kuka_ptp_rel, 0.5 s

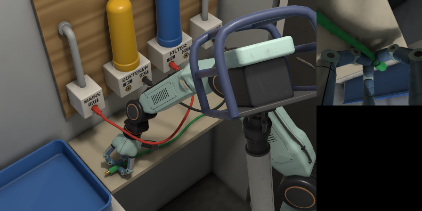R joints -26 22 103 27 30 -112, 452 307 12, 12 40 -91, -44 84 31, 4, tips 0 -4 129, 14 11 132, -8 3 129. Torso joints 125. Camera -422 738 1276, 57 -40 -72, -62 -78 -6

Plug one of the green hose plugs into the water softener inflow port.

PTP_REL {A1 1.48, A2 -2.72, A3 -3.08, A4 -9.35, A5 0.13, A6 25.68}
GRIP(0.0)
SET_thumb({thumb_x 0.0, thumb_y -3.5, thumb_z 4.7})
SET_index({index_x 4.0, index_y 2.0, index_z 5.0})
SET_middle({middle_x -4.0, middle_y 2.0, middle_z 5.0})
